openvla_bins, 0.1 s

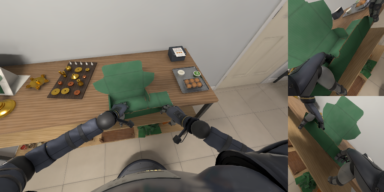R 128 124 677, -17 34 93, -54 -82 20, 61, tips 15 9 125, 21 84 125, 4 85 125, -12 85 122, -27 87 109. L -118 119 711, 1 51 86, -24 84 -49, 96, tips 15 12 123, 21 -106 124, 4 -107 126, -12 -107 122, -28 -103 103. Base. Head -10 55. Camera 1461, 0 -58 -82

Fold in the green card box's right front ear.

125 120 134 125 130 128 161 128 128 128 128 128 128 128 128 128 128 128 128 128 128 128 128 128 128 128 128 128 255 128 128 128 128 128 128 128 128 128 128 128 128 128 128 128 128 128 128 128 128
